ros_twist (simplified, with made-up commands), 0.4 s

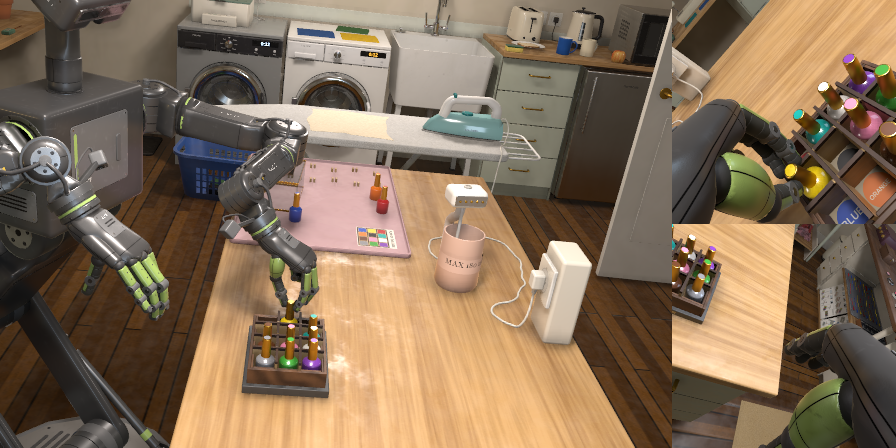R 387 -313 1057, 0 0 -100, 99 15 0, 96, tips 15 -12 123, 21 106 124, 4 106 125, -13 107 122, -28 104 102. L 522 0 932, 7 1 -100, -99 -13 -7, 8, tips 15 -34 125, 24 -59 126, 6 -56 125, -10 -41 63, -22 -40 57. Base. Camera 969 -1081 1626, -30 86 -41, 92 38 11

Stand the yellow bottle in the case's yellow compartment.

right_twist: {linear: {x: 0.000, y: 0.000, z: 0.000}, angular: {x: 0.00, y: 0.00, z: 0.00}}
right_gripper: {position: 0.096}
right_thumb: {thumb_x: 0.000, thumb_y: 0.000, thumb_z: 0.000}
right_index: {index_x: 0.000, index_y: 0.000, index_z: 0.000}
right_middle: {middle_x: 0.000, middle_y: 0.000, middle_z: 0.000}
right_ring: {ring_x: 0.000, ring_y: 0.000, ring_z: 0.000}
right_little: {little_x: 0.000, little_y: 0.000, little_z: 0.000}
left_twist: {linear: {x: 0.000, y: 0.000, z: 0.000}, angular: {x: 0.00, y: 0.00, z: 0.00}}
left_gripper: {position: 0.017}
left_thumb: {thumb_x: -0.003, thumb_y: 0.020, thumb_z: 0.001}
left_index: {index_x: 0.001, index_y: -0.020, index_z: 0.001}
left_middle: {middle_x: 0.000, middle_y: -0.014, middle_z: 0.000}
left_ring: {ring_x: 0.000, ring_y: 0.000, ring_z: 0.000}
left_little: {little_x: -0.001, little_y: 0.000, little_z: -0.003}
cmd_vel: {linear: {x: 0.000, y: 0.000}, angular: {z: 0.000}}
